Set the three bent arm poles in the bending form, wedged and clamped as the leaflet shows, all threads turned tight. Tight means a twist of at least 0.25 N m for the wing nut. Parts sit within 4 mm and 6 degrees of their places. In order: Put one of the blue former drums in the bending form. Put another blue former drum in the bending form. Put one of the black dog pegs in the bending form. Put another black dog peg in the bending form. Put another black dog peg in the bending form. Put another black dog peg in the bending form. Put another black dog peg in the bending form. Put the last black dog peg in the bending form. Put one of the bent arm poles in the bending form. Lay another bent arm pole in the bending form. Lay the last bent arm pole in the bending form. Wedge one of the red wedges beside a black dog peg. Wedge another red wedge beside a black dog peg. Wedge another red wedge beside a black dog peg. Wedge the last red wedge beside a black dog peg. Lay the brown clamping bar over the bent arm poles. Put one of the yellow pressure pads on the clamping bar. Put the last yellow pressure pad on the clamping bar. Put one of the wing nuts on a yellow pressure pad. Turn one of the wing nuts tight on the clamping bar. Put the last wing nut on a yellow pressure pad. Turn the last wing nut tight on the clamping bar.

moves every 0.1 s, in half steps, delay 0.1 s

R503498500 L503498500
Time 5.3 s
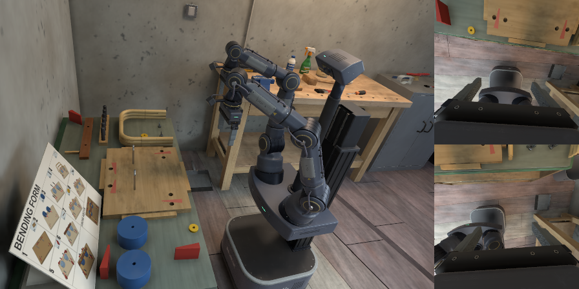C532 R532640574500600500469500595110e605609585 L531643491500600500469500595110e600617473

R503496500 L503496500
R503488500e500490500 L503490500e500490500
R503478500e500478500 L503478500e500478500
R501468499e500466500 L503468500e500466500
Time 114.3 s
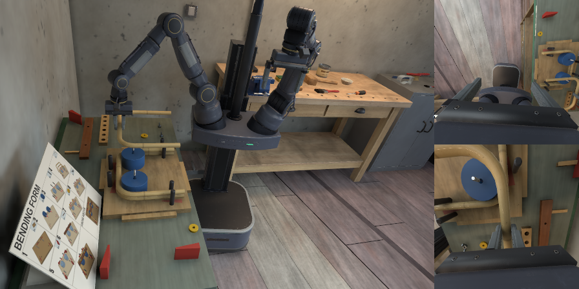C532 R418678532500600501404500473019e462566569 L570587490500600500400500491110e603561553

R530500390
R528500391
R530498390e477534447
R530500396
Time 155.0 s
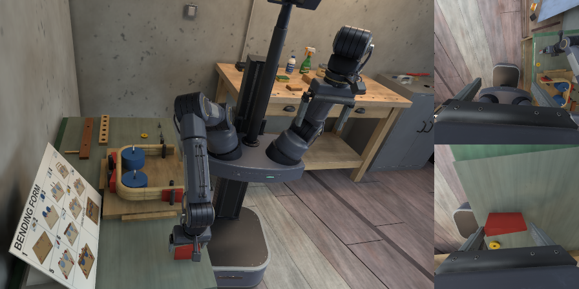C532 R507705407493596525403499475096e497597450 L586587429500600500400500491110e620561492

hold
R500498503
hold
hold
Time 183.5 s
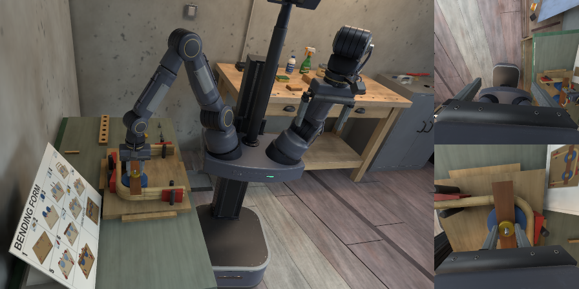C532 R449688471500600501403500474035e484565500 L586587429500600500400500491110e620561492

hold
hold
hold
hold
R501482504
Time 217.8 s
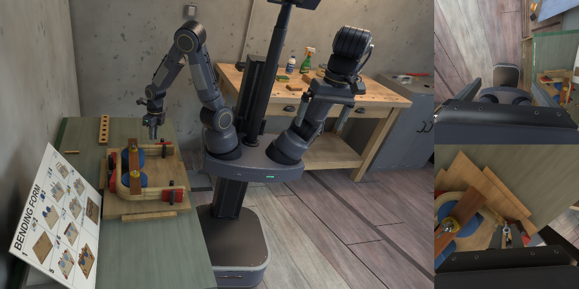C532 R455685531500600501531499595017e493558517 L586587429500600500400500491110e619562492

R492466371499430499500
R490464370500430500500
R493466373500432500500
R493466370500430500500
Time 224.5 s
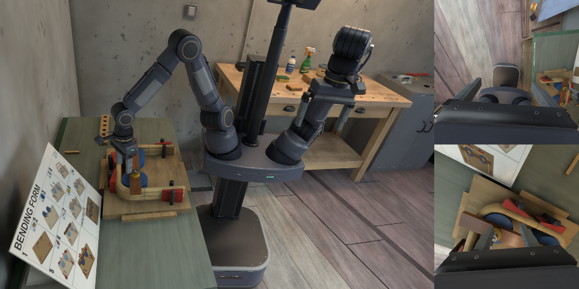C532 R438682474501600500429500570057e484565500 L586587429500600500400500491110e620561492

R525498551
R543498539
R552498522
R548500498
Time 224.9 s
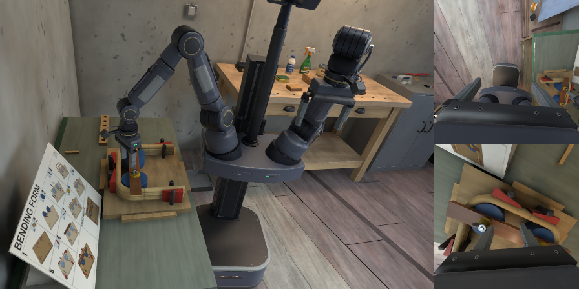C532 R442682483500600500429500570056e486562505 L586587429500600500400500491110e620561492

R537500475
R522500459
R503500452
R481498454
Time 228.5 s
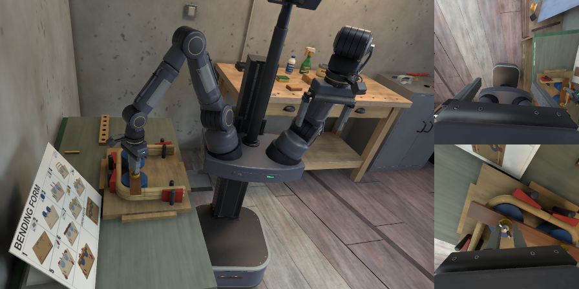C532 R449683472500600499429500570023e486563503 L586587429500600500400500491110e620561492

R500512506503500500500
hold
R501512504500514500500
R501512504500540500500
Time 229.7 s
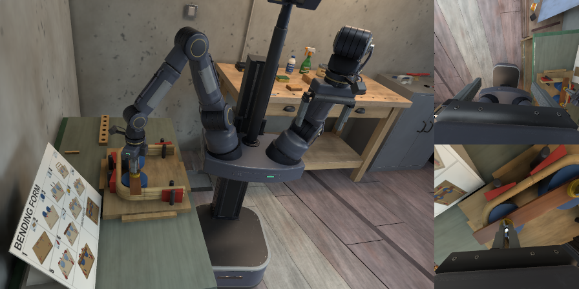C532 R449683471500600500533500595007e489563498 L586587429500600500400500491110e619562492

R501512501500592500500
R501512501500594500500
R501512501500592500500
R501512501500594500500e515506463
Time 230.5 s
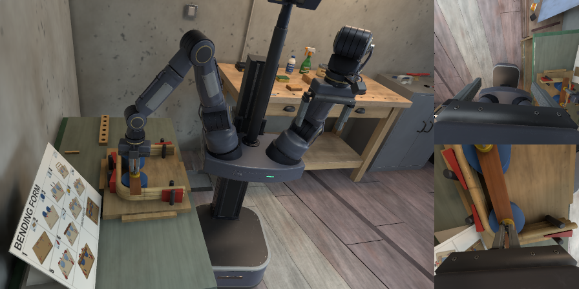C532 R449683472500600500600500504008e494563490 L587587429500600500400500491110e620561492

R499510501500562500500
R499510501500534500500
hold
hold
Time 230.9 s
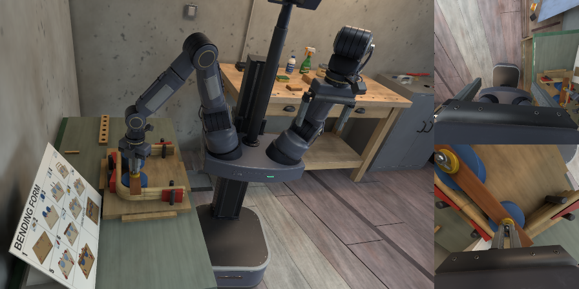C532 R449683472500600500594500466010e497564486 L587587429500600500400500491110e620561492

R500504503
R500500503500508500521
R500498503
hold
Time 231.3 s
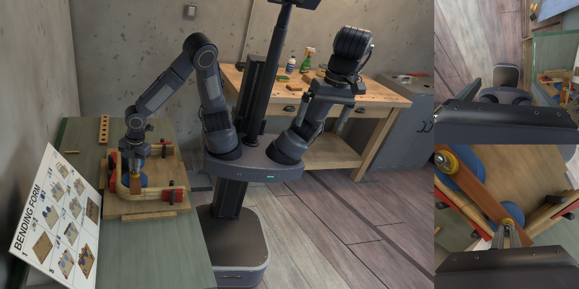C532 R449683472500600500594500465011e497564487 L586587429500600500400500491110e619562492

hold
hold
hold
R501496501
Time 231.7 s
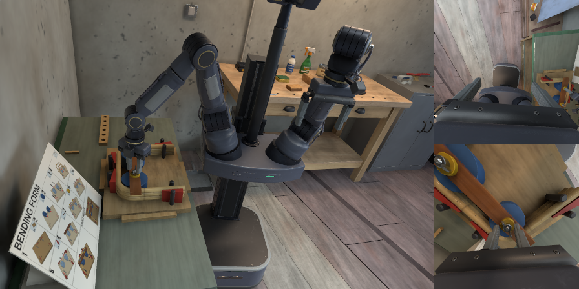C532 R449683472500600500593500462031e497564486 L586587429500600500400500491110e619561492

R501486501
R501472501499500501540
R501450501499500501540
R503430503500500500540
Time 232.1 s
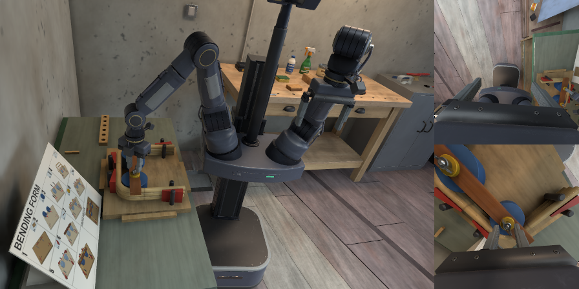C532 R449680472500600500593500462031e498563489 L586587429500600500400500491110e620561492

R501418501500498500540
R501418501500500500540
R503438503501500499540
R503460503501500499540
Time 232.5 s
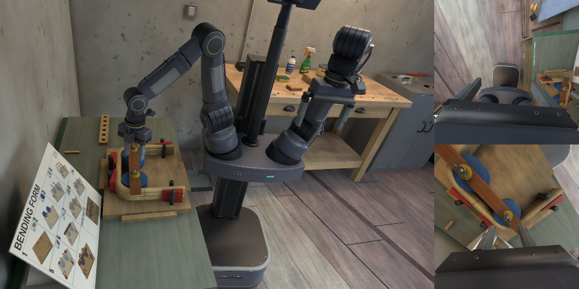C532 R449663471500600499593500462064e504556503 L586587429500600500400500491110e620561492

R503480503500500500539e507496510
hold
hold
hold
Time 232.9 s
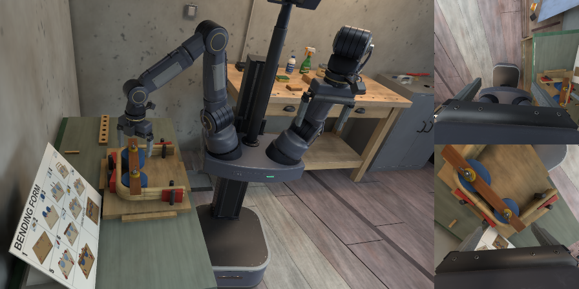C532 R449660472500600500593500462110e505556505 L586587429500600500400500491110e620561492

hold
hold
hold
hold
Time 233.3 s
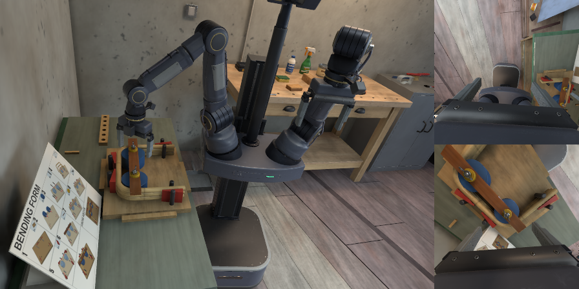C532 R449660472500600500593500462110e505556505 L586587429500600500400500491110e620561492

hold
hold
hold
hold
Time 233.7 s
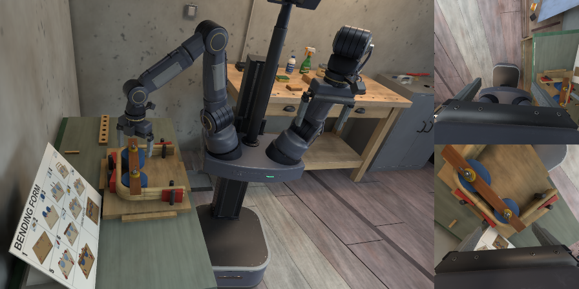C532 R449660472500600500593500462110e505556505 L586587429500600500400500491110e620561492

done
